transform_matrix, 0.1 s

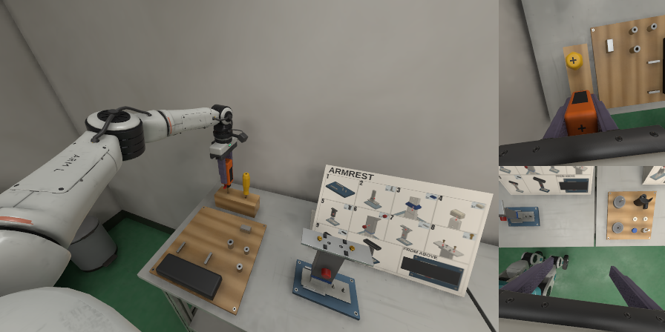R 344 -374 331, 0 0 -100, 0 -100 0, 128. L 595 405 148, 1 0 -100, -99 -15 -1, 42. Base. Head 30 32. Camera 149 45 556, 74 42 -53, 49 -87 0
right matrix: 1.000 -0.001 -0.001 0.344 -0.001 -1.000 -0.001 -0.374 -0.001 0.001 -1.000 0.331; gripper: 0.128
left matrix: 0.149 -0.989 0.006 0.595 -0.989 -0.149 0.002 0.405 -0.001 -0.006 -1.000 0.148; gripper: 0.042
base: 0.000 0.000 0.000
head: 0.516 0.557

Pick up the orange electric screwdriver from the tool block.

right matrix: 1.000 -0.001 0.000 0.344 -0.001 -1.000 0.000 -0.375 0.000 0.000 -1.000 0.331
left matrix: 0.150 -0.989 0.008 0.594 -0.989 -0.150 0.002 0.404 -0.001 -0.008 -1.000 0.193; gripper: 0.032
head: 0.514 0.558
